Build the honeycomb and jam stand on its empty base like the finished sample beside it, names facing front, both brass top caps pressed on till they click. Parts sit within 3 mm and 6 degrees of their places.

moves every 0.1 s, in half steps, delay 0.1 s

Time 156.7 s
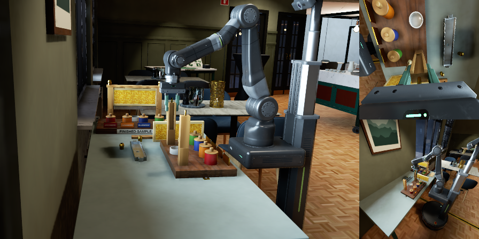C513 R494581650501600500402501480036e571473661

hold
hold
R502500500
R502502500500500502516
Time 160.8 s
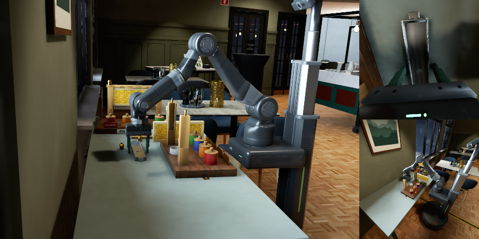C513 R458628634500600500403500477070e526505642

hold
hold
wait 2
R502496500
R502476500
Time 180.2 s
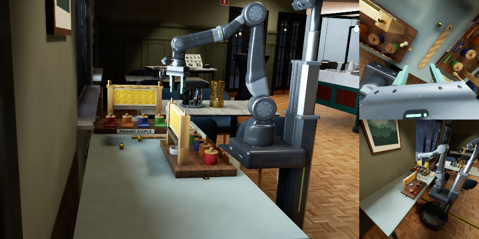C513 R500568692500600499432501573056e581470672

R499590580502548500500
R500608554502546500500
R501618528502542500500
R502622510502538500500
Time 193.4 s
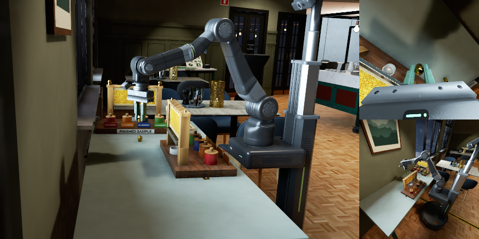C513 R463586622500600500417500555021e543490644

R579436427
R577436427
R577436427
R577436427
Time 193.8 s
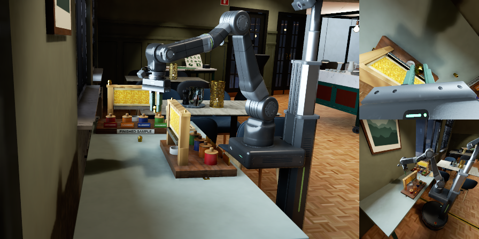C513 R483570604500600500417500555021e562480642

R579436427
R581440425
R579450427
R569472437
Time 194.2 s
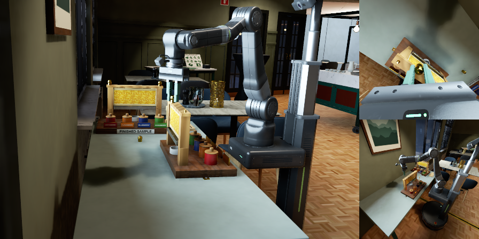C513 R498559589500600500417500555021e571477641

R554498450
R533522471
R512534491
R502524500
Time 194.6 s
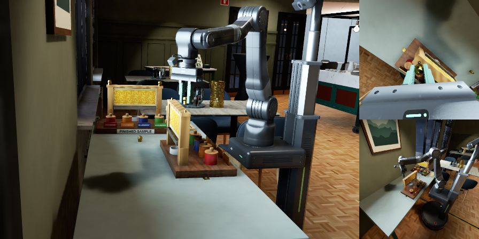C513 R508560580500600500417500555021e576476639

hold
hold
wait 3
R500500504
hold
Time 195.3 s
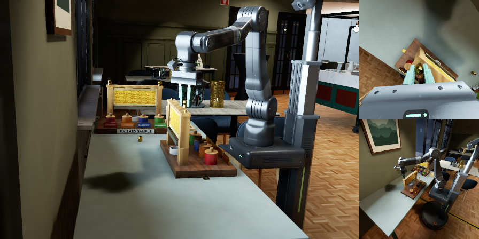C513 R508562580500600500417500555021e575477638

R502498504
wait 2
R500500502
R500504502
R502508504
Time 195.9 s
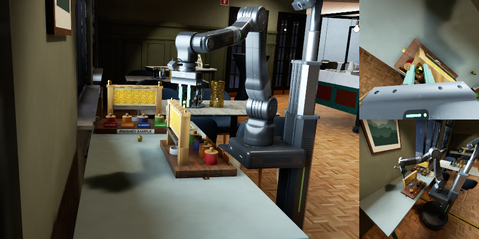C513 R508563580500600500417500555021e575477638

R502508504
R502508502
R502508502
R502508502
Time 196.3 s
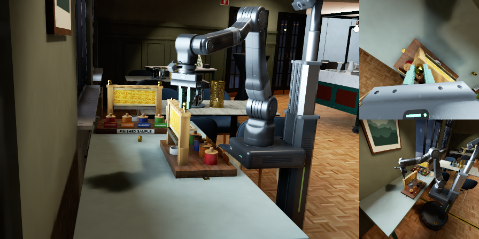C513 R508565580500600500417500555021e575477638

R500508502
R500508502
R502506502
R502502502
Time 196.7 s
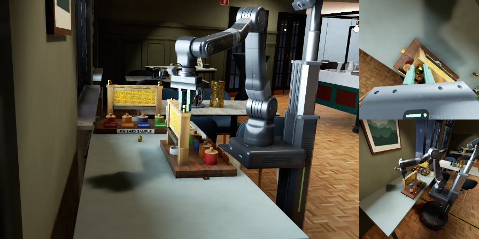C513 R508567580500600500417500555021e574477637

hold
R500502502
hold
R502498502
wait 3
R500498502500500500511
hold
hold
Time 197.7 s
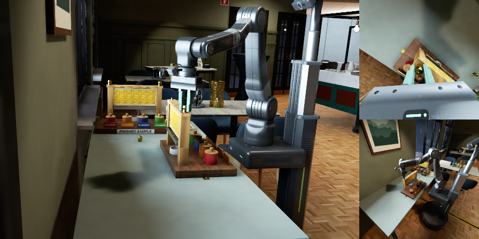C513 R508567580500600500417500555021e574477637

hold
hold
hold
hold
R502488502
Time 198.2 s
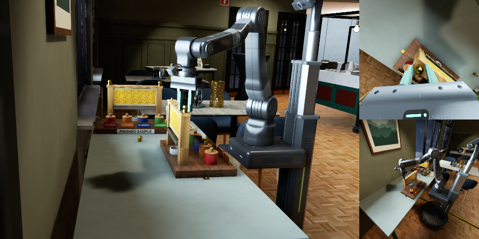C513 R508567580500600500417500555032e574477637

R502474504
R502468504
R502468502
R502478502
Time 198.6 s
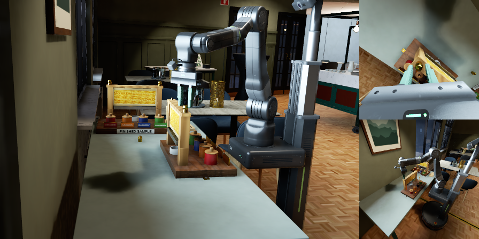C513 R508561580500600500417500555032e575477639

hold
hold
R500500502500500500468
hold
hold
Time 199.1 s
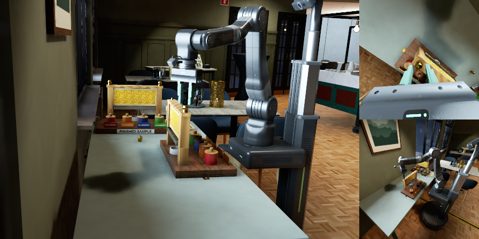C513 R508560580500600500417500555032e576476639

hold
hold
hold
R502502502
R502508502
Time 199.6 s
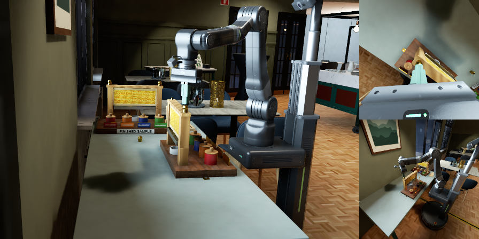C513 R508560580500600500417500555000e575477639

R502516502
R502522502
R502530502
R502538502
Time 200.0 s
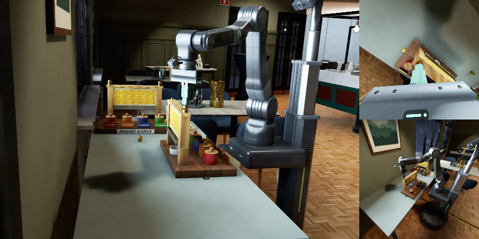C513 R508561580499600499417500555000e575476639

R500540502
hold
R500536502
R500524502
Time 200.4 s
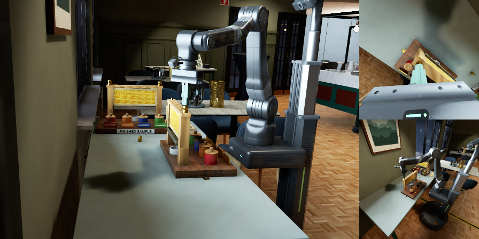C513 R508561580499600499417500555000e575476639

R500512502
R500502502
R502496502
R502494502
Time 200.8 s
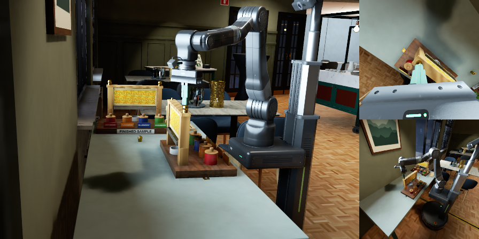C513 R508561580500600500417500555000e575477639

hold
hold
hold
R498478508500502500500
R493458520500502500540
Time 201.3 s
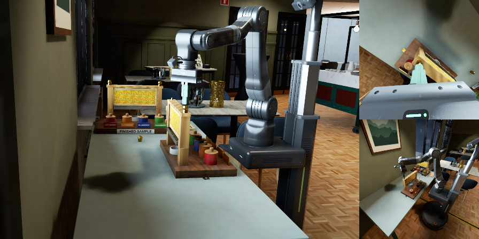C513 R508560580500600500417500556000e576476639

R478462549500504500540
R463476580500508500540
R452498600500510500540
R447516606500512500537
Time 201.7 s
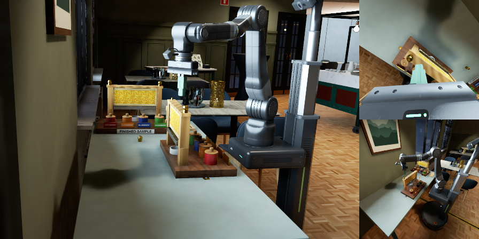C513 R502553593500600500419500559017e575475646

R445526608500512502500
R447530608500514502500
R449532606502514500500
R447534606502514500500
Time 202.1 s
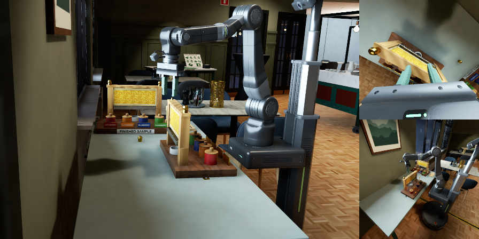C513 R489559616500600499426501567043e570475652

R447534606500516500500
R449534606500516502500
R450536604502516502500
R450540604502516500500
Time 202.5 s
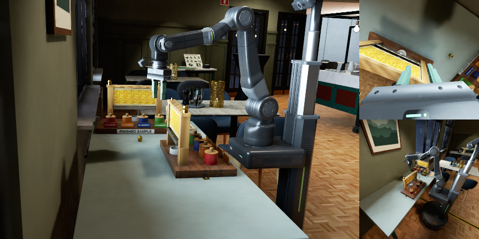C513 R477567640500600499434501575043e561477657

R450546602500516500500
R452554598500516502500
R454562592502516502500
R458570586502514500500
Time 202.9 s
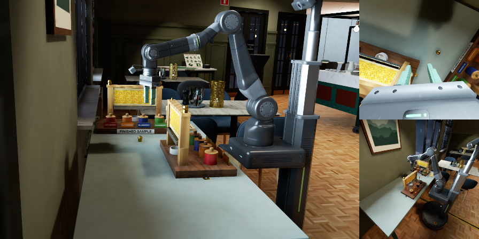C513 R467577659500600499443501582043e551481661

R463582576502512500500
R467592565500512502500
R478600547500510502500
R487600531502508502500
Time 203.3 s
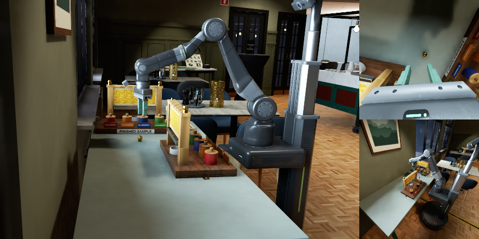C513 R457598678500600499452501588043e534492667

R493580516502506502500
R500554504
R502524500
R502506500500500500500
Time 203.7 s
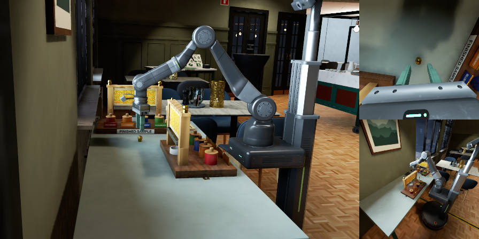C513 R455613681500600500456500590043e528498668

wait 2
R502498498
hold
R502498496
R504498496
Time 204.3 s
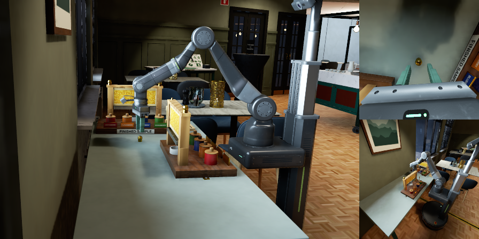C513 R455614681500600500456500590043e527498668

hold
R502498498
hold
hold
R502526500
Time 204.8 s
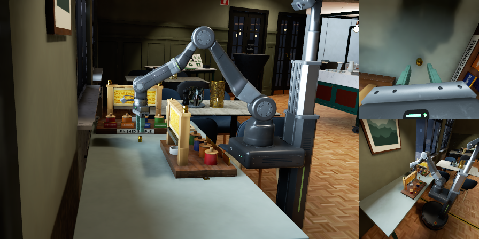C513 R455614680500600500456500590043e527498668

R502552500
R500558500
R500548500500500500469
R504528500
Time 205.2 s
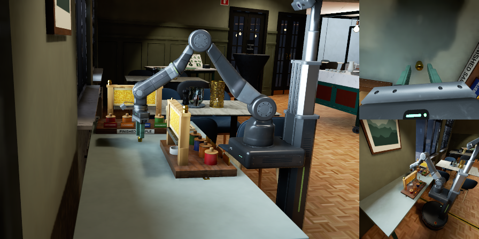C513 R455625680500600500456500590043e522504667

hold
R502498498
hold
hold
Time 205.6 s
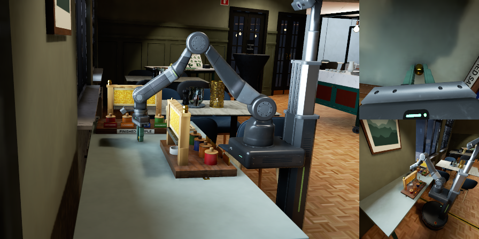C513 R455627680500600500456500590021e521504667

R502494500
R502474500
R504448498
R508418494
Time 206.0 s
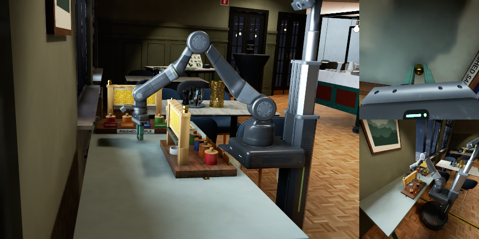C513 R455621680500600500456500590021e524501667

R514394491
R523384483
R533386475
R541390468
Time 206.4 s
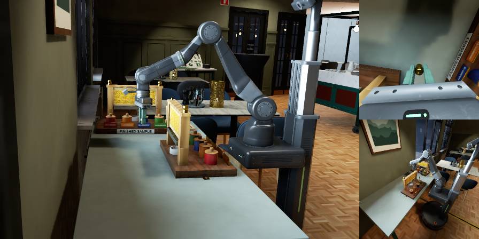C513 R459600678500600500455500590021e534492667

R550394462
R556400456
R560406453
R566412449
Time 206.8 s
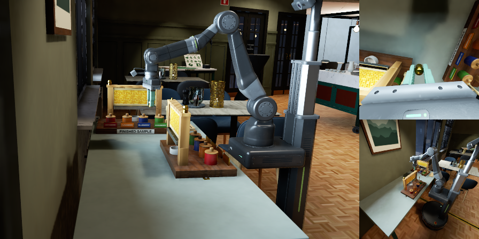C513 R472575668500600500456500590021e557478664

R568416447
R572422445
R572434445
R562464453
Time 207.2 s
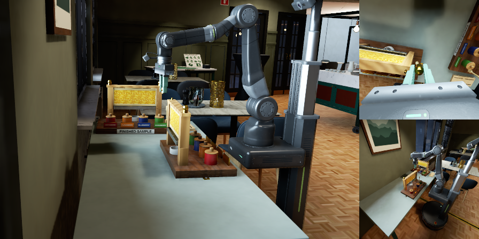C513 R488558656500600500456500590021e576471664

R546496464
R525524479
R510536492
R502524500
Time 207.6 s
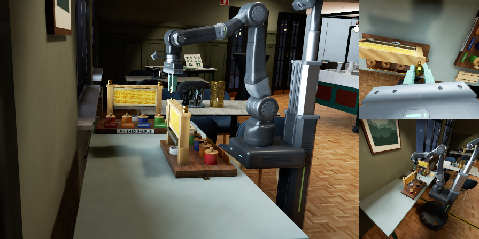C513 R494561651500600500456500590021e580471664

hold
R502500500
hold
hold
R500502502
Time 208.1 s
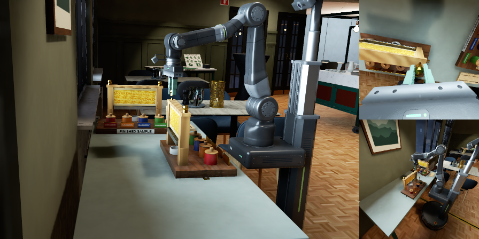C513 R494563651500600500456500590021e580471664

R500508502
R500510502
R500510502
R502508502
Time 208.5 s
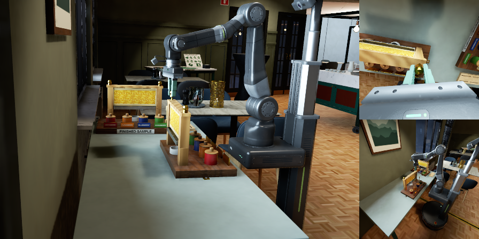C513 R494565651500600500456500590021e578471663

R502508500
R502508500
R502510500
R500508500
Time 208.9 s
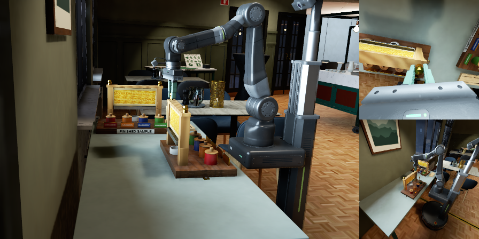C513 R494567651500600500456500590021e578471663

R500504500
hold
hold
R502502500500500500511
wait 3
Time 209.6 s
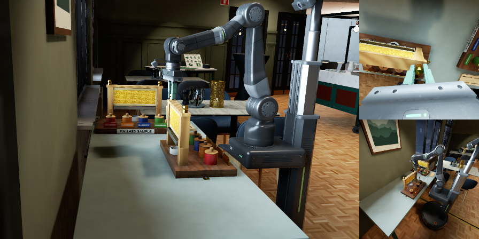C513 R494567651500600500456500590021e578471663

hold
hold
R502492500
R502476500
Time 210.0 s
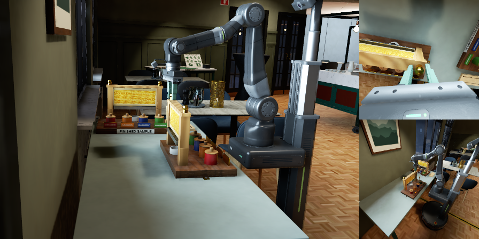C513 R494567651500600500456500590032e578471663

R502466500
R502466502
R502474502
R502486500
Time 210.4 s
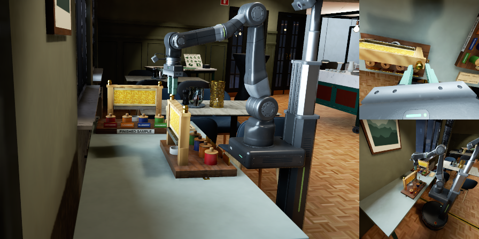C513 R494560651500600500456500590032e580470664

hold
R500500500
R500500500500500500468
hold
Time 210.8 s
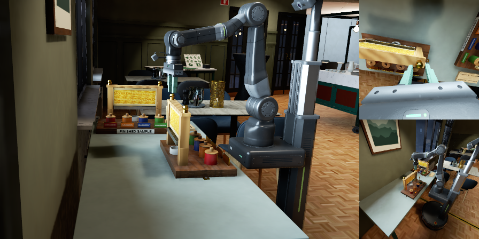C513 R494560651500600500456500590032e580470664

hold
hold
hold
hold
hold
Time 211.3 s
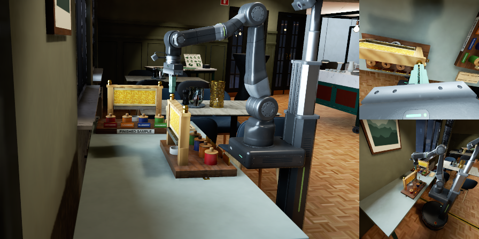C513 R494560651500600500456500590000e580470664

hold
R502504502
R502510502
R502516500
R502524500
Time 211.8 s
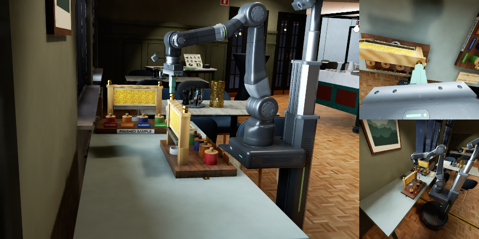C513 R494561651500600500455500590000e580470664

R502530500
R502536500
R500540500
hold
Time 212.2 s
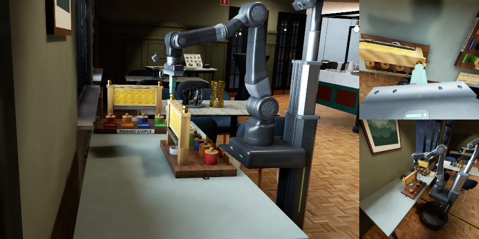C513 R494561651499600500455500590000e580470664

R500536498
R502524498
R502512500
R500502500
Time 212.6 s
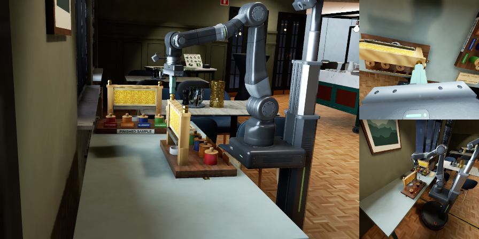C513 R494561651499600500456500590000e580471664

R500496500
R502494500
hold
hold
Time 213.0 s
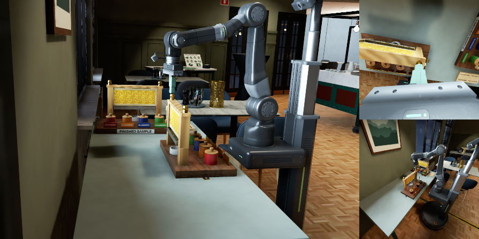C513 R494560651500600500456500590000e580471664

hold
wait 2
R500502502
hold
hold
